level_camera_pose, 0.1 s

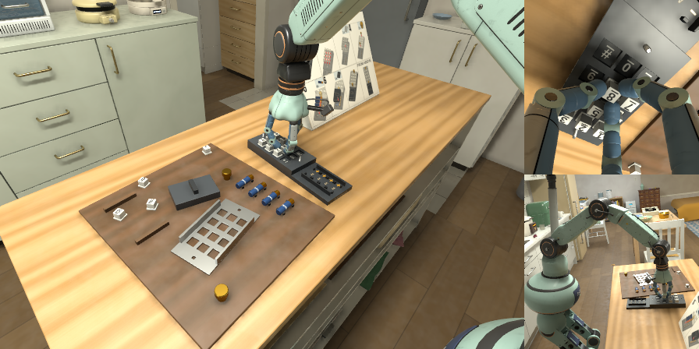R 76 423 643, 0 100 0, -71 0 -71, 16, tips 0 -15 146, 14 8 146, -15 9 147. Base. Camera 467, 3 63 78, 100 -4 0
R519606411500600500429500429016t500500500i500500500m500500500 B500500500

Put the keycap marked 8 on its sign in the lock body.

R519606411500600500429500429022t500496500i503502500m497502500
